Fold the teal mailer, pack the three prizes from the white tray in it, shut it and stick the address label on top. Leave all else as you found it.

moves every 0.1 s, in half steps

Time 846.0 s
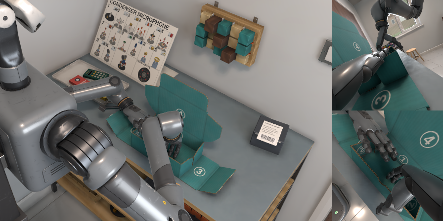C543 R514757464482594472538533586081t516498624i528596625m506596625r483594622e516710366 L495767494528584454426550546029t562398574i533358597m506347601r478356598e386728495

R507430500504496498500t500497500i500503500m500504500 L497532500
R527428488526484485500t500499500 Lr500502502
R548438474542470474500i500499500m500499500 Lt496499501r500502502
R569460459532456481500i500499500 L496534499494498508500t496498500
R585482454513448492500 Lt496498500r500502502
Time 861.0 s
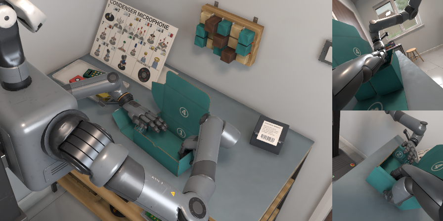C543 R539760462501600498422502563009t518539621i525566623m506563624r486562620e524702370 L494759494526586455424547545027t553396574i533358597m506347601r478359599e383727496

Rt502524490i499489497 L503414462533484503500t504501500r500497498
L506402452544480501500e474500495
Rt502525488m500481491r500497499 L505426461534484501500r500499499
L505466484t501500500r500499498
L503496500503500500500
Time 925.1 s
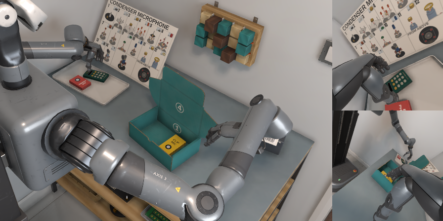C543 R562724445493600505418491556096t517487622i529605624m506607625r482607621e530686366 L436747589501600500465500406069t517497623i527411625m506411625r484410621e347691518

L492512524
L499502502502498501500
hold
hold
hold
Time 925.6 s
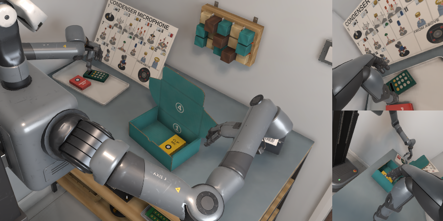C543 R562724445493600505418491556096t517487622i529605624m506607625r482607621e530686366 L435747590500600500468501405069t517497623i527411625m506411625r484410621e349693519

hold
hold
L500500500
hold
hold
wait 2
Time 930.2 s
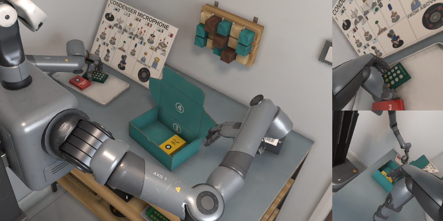C543 R562724445493600505418491556096t517487622i529605624m506607625r482607621e530686366 L435763589500600501467501406058t517485624i527412625m506411625r484416621e351700515

hold
Lt500497500
Lt500497500
L500504497t500501500i500502500r500501500
L500490497t500496499i500505500m500502499
L500472497t500491498i499508500m500504499e491480508
L500444500t501490499
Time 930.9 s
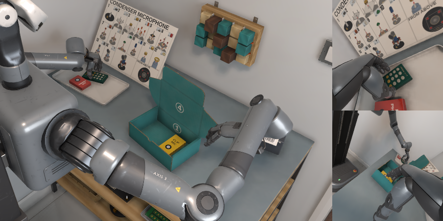C543 R562724445493600505418491556096t517487622i529605624m506607625r482607621e530686366 L435759588500600500467500406047t517478622i527417625m506414624r484417621e350698516

L501428498t501490499i500507500m500505500r500503500
L501450498t500504501i500502500m500502501r500502500
L500480500t499502501i500505500m500505500r500505500
Lt499502501i500505500m500505500r500505500
Lm500505500r500505500
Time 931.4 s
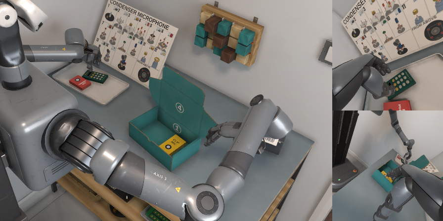C543 R562724445493600505418491556096t517487622i529605624m506607625r482607621e530686366 L435750588500600500467500405038t517476623i526425625m506420624r485422621e348693518

Lt500498500i500505500m500505500r500505500
Lt500498500i500505500m500504500r500505500
Lm500505500r500505500
Lt500498500i500504500m500504500r500505500
Lt500498500i500504500m500504500r500505500
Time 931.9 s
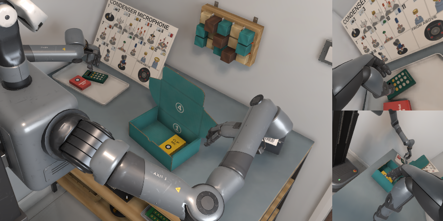C543 R562724445493600505418491556096t517487622i529605624m506607625r482607621e530686366 L435750588500600500467500405029t517474623i526431625m506427624r485430621e348693518

Lt500497500i500504500m500504500r500505500
Li500505500m500504500r500505500
Lt500497500i500505500m500504500r500505500
Lt500497500i500505500m500504500r500505500
Lt500497500i500505500m500504500r500505500
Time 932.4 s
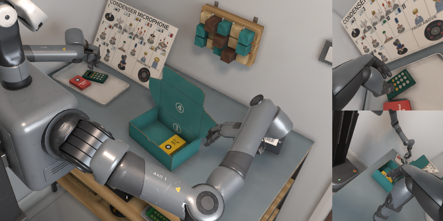C543 R562724445493600505418491556096t517487622i529605624m506607625r482607621e530686366 L435750588500600500467500405018t517470623i525438625m506433624r486437621e348693518

Lt500497500i500505500m500504500r500505500
Lt500497500i500505500m500504500r500506500
Lt500496500i500505500m500504500r500506500
Lt500496500i500505500m500504500r501506500
Lt500496500i499505500m500504500r500505500
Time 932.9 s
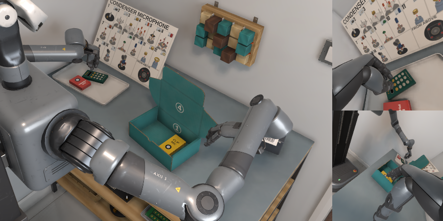C543 R562724445493600505418491556096t517487622i529605624m506607625r482607621e530686366 L435750588500600500467500405007t517465623i524445625m506439624r487446621e348693518

Lt500496500i500504500m500504500
Lt500496500m500504500
Lt500496500m500505500
Lt500496500m500505500
Lt500496500m500505500
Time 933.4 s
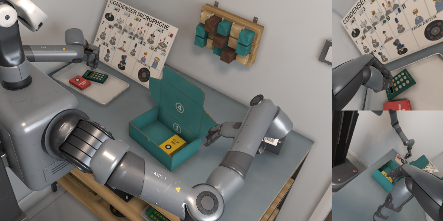C543 R562724445493600505418491556096t517487622i529605624m506607625r482607621e530686366 L435750588500600500467500405000t517461624i524448625m506446624r487448621e348693518

Lt500498499i500502499m500500499
Lt501492497i500505498m500501499
Lt501490496i499507497m500501499
Lt500496499i500503499m500501500
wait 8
Lt501499500i500501500m500498501r500498500
L503500500t500512502i501489502m500486503r499486502
L504500501t500529501i503472501m500474502r498475502
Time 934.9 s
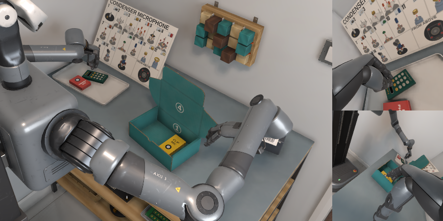C543 R562724445493600505418491556096t517487622i529605624m506607625r482607621e530686366 L435750588500600500467500405006t516464624i524443626m506440626r486441622e348694518

Lt500535500i503465499m500472500r497466499
L503502500t500527499
L503502500m500486498r499486498
L503502500m500492499r500495499
L503502500
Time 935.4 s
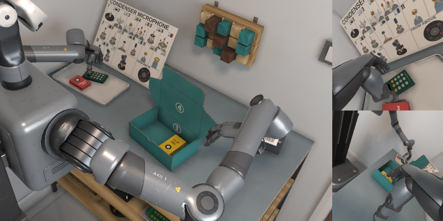C543 R562724445493600505418491556096t517487622i529605624m506607625r482607621e530686366 L436750588500600500467500405068t516496624i527411625m506411624r484411621e349694518

L503504500
L502504501
L502504501
L502504501
L503504500
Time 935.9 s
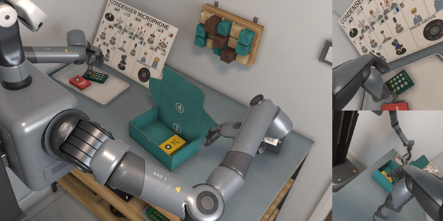C543 R562724445493600505418491556096t517487622i529605624m506607625r482607621e530686366 L437752588500600500467500405069t516496624i527411625m506411624r484411621e350695518

L503504500
L500506500
L500508500
L501510498
L503508500
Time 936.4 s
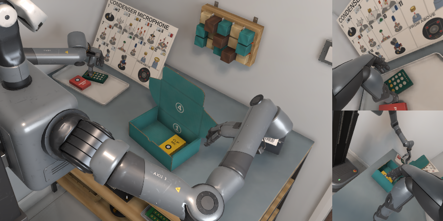C543 R562724445493600505418491556096t517487622i529605624m506607625r482607621e530686366 L437754588500600500467500405069t516496624i527411625m506411624r484411621e350696518

L502510501
L500510500
L500510500
L500512500500498500500
L500520500
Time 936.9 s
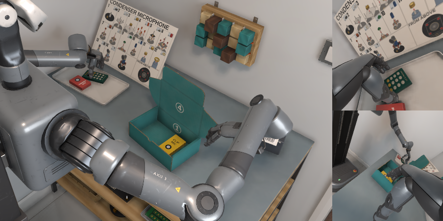C543 R562724445493600505418491556096t517487622i529605624m506607625r482607621e530686366 L437757588500600500468500405069t516496624i527411625m506411624r484411621e351697517

L500528500
L498534499
L498532499
L500522500
hold
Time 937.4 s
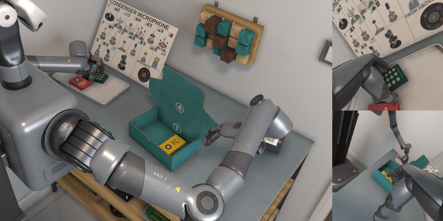C543 R562724445493600505418491556096t517487622i529605624m506607625r482607621e530686366 L437764588500600500468500405069t516496624i527411625m506411624r484411621e353701516

hold
hold
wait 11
L498506499
L498510499
hold
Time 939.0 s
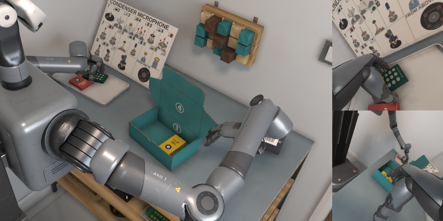C543 R562724444493600505418491556096t517487622i529605624m506607625r482607621e530686366 L437764588500600501468501405069t516496624i527411625m506411624r484411621e353701516

Lt501500500
L500510500
hold
Lm500499501
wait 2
Lt501499499
Lm500498501
hold
Lt501499500
L498508499t500495501i500503500m500502501r500503500
L498504499t500493501i499506500m500505500r500505500
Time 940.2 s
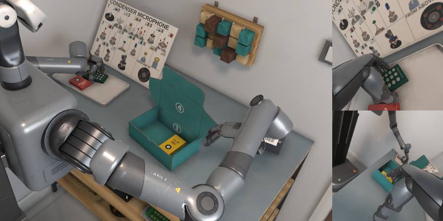C543 R562724444493600505418491556096t517487622i529605624m506607625r482607621e530686366 L437764588500600501468501405068t517495623i527412625m506411625r484411621e353701516

L498502499r500505500
L498502499t500495500i499505500r500505500
Li500505500m500505500r500505500
Lt500496500i500505500m500505500r500505500
Lt500501500i500500501m500505500r500501500
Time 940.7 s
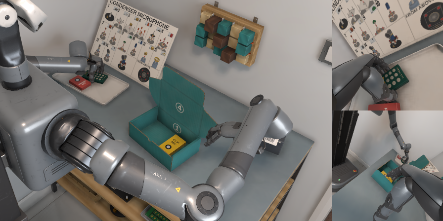C543 R562724445493600505418491556096t517487622i529605624m506607625r482607621e530686366 L437764588500600500468500405056t517490624i527418625m506417624r484418621e353701516

Li500499500m500505500r500499500
Lm500501500
L500502500t500494500i500503500r500501500
Lt500488500i500506500m500501500
Lt500484499i499508499m500502499
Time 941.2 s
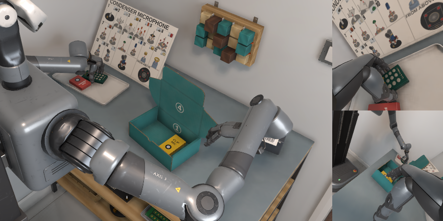C543 R562724445493600505418491556096t517487622i529605624m506607625r482607621e530686366 L437764588500600500468500405055t517490624i527419625m506418625r484418621e353701516

Lt500486499m500504499r500502500
Li499509499m500505499
Lt501487499
hold
L500498500
L500488500
L500474500
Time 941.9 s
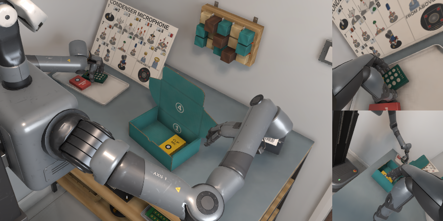C543 R562724445493600505418491556096t517487622i529605624m506607625r482607621e530686366 L437763588500600500468500405054t517489624i527419625m506419624r484418621e353701516

L500462500
L501454498
L500444500e490472513
L500448500
L502470501
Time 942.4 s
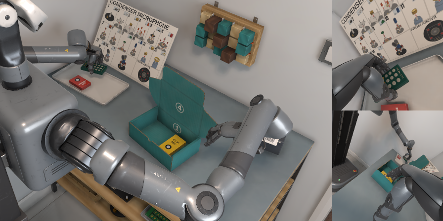C543 R562724445493600505418491556096t517487622i529605624m506607625r482607621e530686366 L437751588500600500468500405054t517489624i527420625m506419624r484418621e350695518

hold
L500498500
hold
hold
hold
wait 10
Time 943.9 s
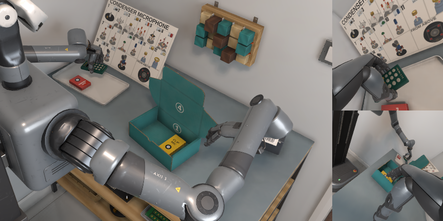C543 R562724445493600505418491556096t517487622i529605624m506607625r482607621e530686366 L437750588500600500468500405054t517489624i527420625m506419624r484418621e350695518

L520482447500532500500
L540464397500564500500
L550456375500576500500
L554460376499578502500
L562468382497578500500e496458515
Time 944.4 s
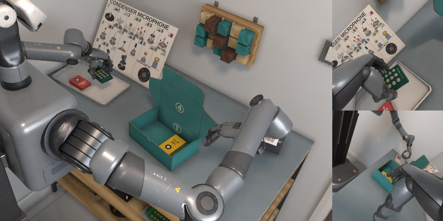C543 R562724444493600505418491556096t517487622i529605624m506607625r482607621e530686366 L448741561500600501421500439054t517489624i527420625m506419624r484418621e343687518

L568476388497576500500
L572482392498578499500
L578490391498580499500
L585494391498586499500
L592496392497592500500
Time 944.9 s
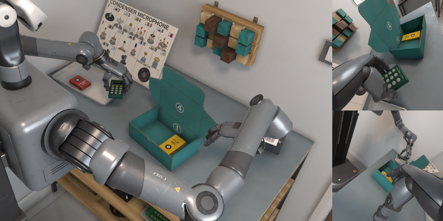C543 R562724445493600505418491556096t517487622i529605624m506607625r482607621e530686366 L469738532500600501400500509054t517489624i527420625m506419624r484418621e353685525

L597496398497592500500t502486499r500502500
L601496401498588499500
L598496404498574499500
L596498410498556499500
L599508419498534499500
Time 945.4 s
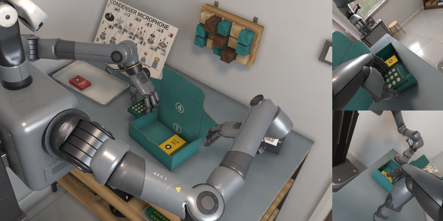C543 R562724445493600505418491556096t517487622i529605624m506607625r482607621e530686366 L495738507499600500428499569054t518489624i527419625m506419624r484419621e387692529

L599522432498516499500
L567544458498506499500
L533566483
L510584497
L499588502501498498500
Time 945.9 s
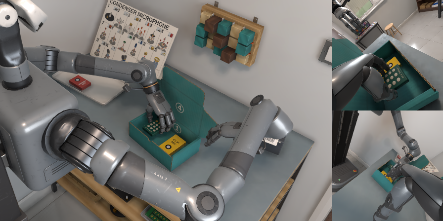C543 R562724445493600505418491556096t517487622i529605624m506607625r482607621e530686366 L508754499499600499432500573054t518489624i527419625m506419624r484419621e405698523

L497570500
L498550499
L500524500
L500508500
hold
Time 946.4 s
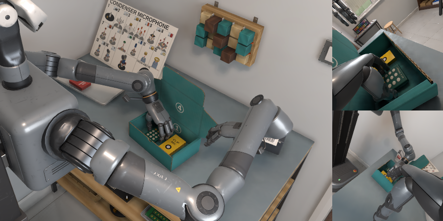C543 R562724445493600505418491556096t517487622i529605624m506607625r482607621e530686366 L508764499500600500431500573054t518489624i527419625m506419624r484419621e405702520

hold
hold
Lt500486499m500504500r500502500
hold
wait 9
Lt500490499i500506500m500503500
